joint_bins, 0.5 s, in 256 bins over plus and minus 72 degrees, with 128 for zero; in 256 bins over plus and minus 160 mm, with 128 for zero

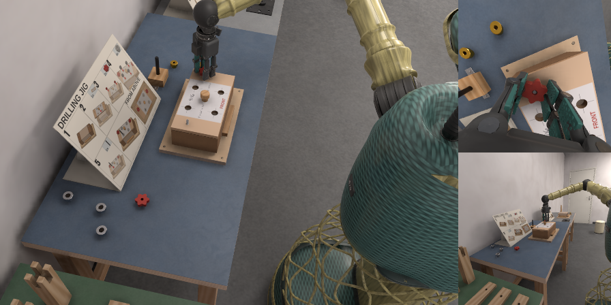R joints 143 66 29 109 -75 -74 166, 654 -487 130, 0 0 -100, -70 72 0, 38. Torso joints 590. Base. Camera 560 636 1115, -2 -61 -79, -99 -7 7

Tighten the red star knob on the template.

128 128 128 128 128 128 125 123 128 128 128 128
